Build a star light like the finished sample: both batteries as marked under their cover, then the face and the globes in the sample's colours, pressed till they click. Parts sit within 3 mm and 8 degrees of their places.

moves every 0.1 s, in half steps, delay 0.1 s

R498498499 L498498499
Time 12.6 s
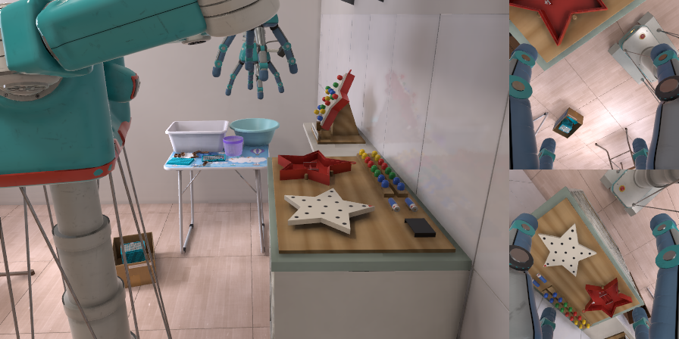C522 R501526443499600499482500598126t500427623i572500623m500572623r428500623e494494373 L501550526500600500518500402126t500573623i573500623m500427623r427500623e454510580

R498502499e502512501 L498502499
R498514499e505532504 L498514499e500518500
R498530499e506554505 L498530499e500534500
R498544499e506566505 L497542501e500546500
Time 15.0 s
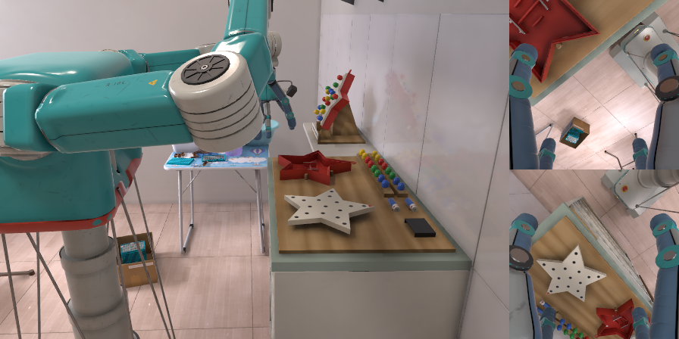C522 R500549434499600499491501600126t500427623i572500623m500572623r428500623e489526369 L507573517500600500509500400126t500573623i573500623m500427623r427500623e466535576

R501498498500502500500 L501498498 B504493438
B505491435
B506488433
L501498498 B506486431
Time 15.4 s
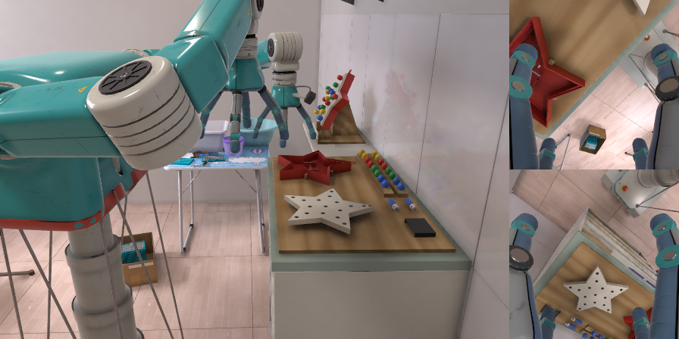C522 R494549415499600500514501599126t500427623i572500623m500572623r428500623e472526355 L520573494500600500487500401126t500573623i573500623m500427623r427500623e490535562

B506484428
B506481430
R498498499 B507478430
B508475432
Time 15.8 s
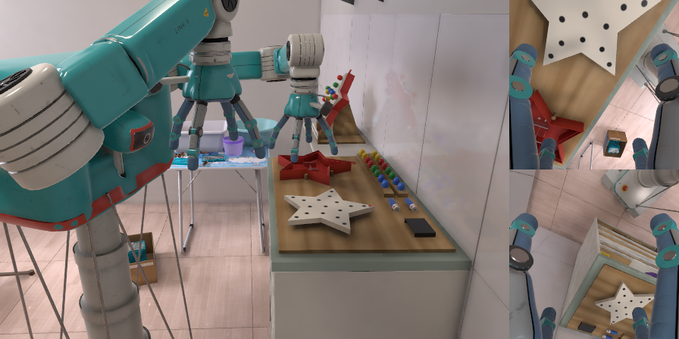C522 R484549396499600500537501593126t500427623i572500623m500572623r428500623e448526343 L527573467500600500464500407126t500573623i573500623m500427623r427500623e515535540

B509472436
B509470444
B509467453
B509464462
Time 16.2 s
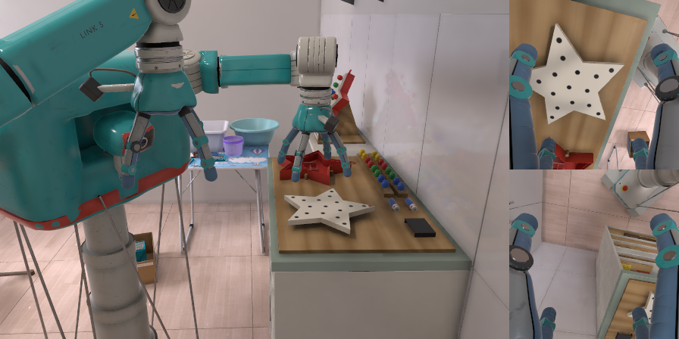C522 R469550380499600500558500582126t500427623i572500623m500572623r428500623e422526337 L529573438500600500443500418126t500573623i573500623m500427623r427500623e534535512

B508462469
B507461477
L499498502 B506459486
L498498504 B505458496
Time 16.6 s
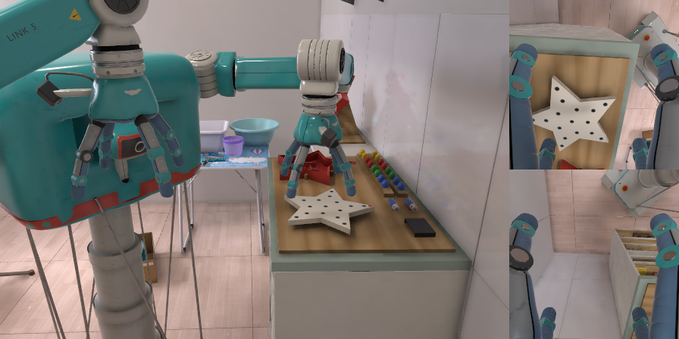C522 R460550371499600500569500572126t500427623i572500623m500572623r428500623e405526336 L527573420500600500431500427126t500573623i573500623m500427623r427500623e544535491

R500496504 B503457502
L497496505
hold
hold
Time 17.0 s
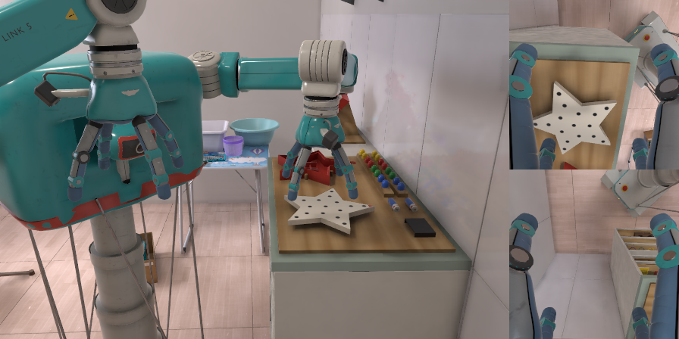C522 R461549371499600500569501572126t500427623i572500623m500572623r428500623e404526335 L528574419500600500431500428126t500573623i573500623m500427623r427500623e546535488

hold
hold
L505500507t500492500i491500500m500509500r509500500 B500500500
L515502514t500488500i488500500m500512500r512500500
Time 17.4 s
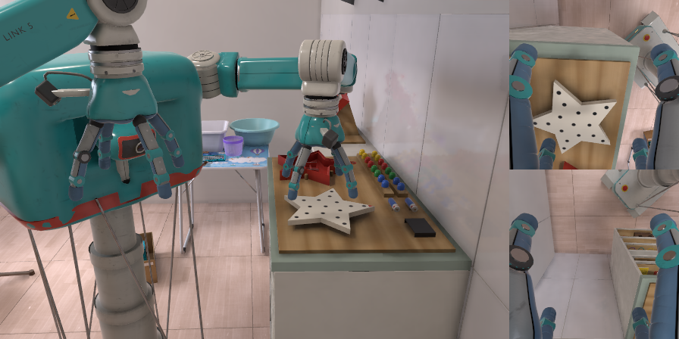C522 R461549371499600500569501572126t500427623i572500623m500572623r428500623e404526335 L528574420500600500431500428126t500573623i573500623m500427623r427500623e546535489

L529506527t500489500i489500500m500511500r511500500
L547508541500500500500t500491499i489500499m500511499r511500499
L562514550500502500500t500494500i489500500m500511500r511500500
L574518558500504500500t500495500i489500500m500511500r511500500
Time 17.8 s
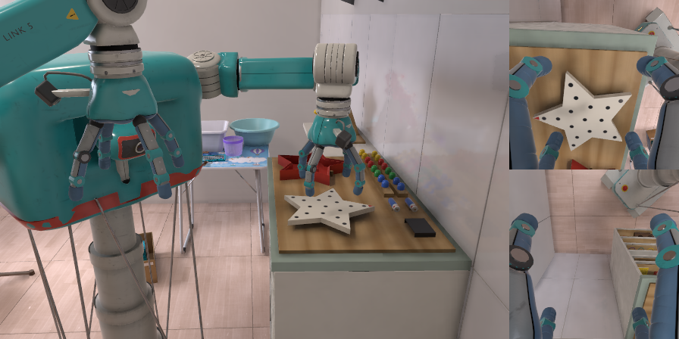C522 R461549371499600500569501572126t500427623i572500623m500572623r428500623e404526335 L536576426500600500431500428101t500558623i557500623m500443623r443500623e547535496

L576518564500504500500t500495500i488500500m500512500r512500500
L578518565500504500500t500493500i488500500m500512500r512500500
L578518563500504500500t500492500i488500500m500512500r512500500
L577518562500504500500t500491500i490500500m500510500r510500500
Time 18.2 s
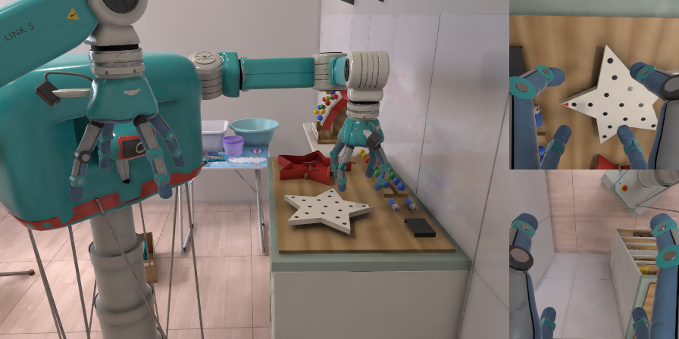C522 R461549371499600500569500572126t500427623i572500623m500572623r428500623e405526335 L553580439500600500429500430080t500551623i543500623m500457623r457500623e548536510

L577518562501504498500t500491500i495500500m500505500r505500500
L576520564t500490500i496500500m500504500r504500500
L571524559500502500500t500497500i494500499m500506499r506500499
L562526550t500488497i480500494m500520494r520500494
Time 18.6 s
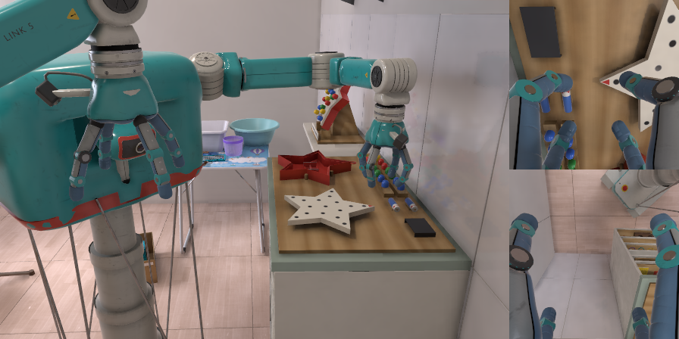C522 R461549371499600500569501572126t500427623i572500623m500572623r428500623e405526335 L570585452500600500427500432061t500539623i535500623m500465623r465500623e547537520

L546530538t500497500i499500500m500501500r501500500
L531530528t500490498i491500498m500509498r509500498
L516524517t500501501i509500502m500491502r491500502
L507516508
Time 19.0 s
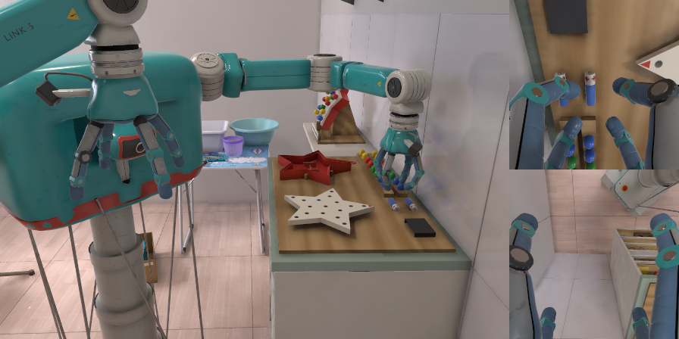C522 R461550371499600500569501572126t500427623i572500623m500572623r428500623e405526335 L579592460499600500427499432043t500531622i526500621m500474621r474500621e546539524

hold
L497500501i504500501m500496501r496500501
hold
hold
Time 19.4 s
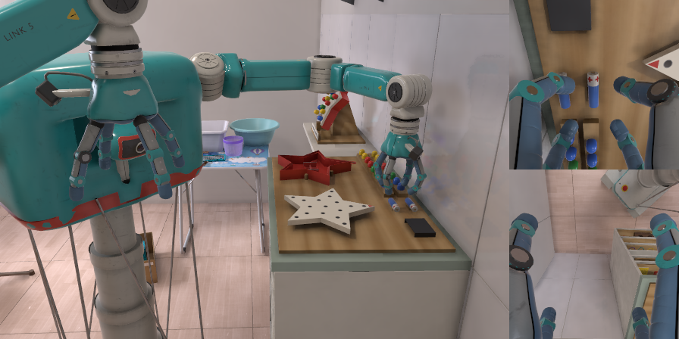C522 R461550371499600500569501572126t500427623i572500623m500572623r428500623e405526335 L580594460500600500427500432054t500534623i533500623m500467623r467500623e546540525

hold
hold
hold
L497494501
